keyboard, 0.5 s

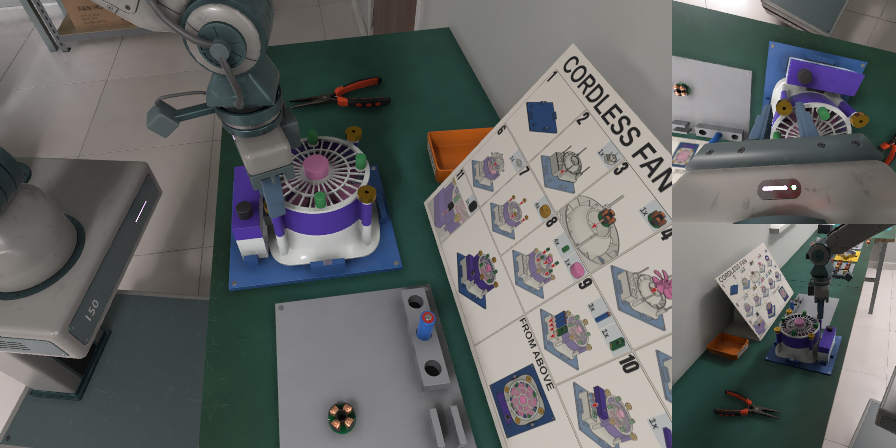R -102 408 372, 0 100 -1, -38 0 92, 33. Camera 542, -4 78 62, 100 5 0

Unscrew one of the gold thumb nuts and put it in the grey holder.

> f7 q31 x33
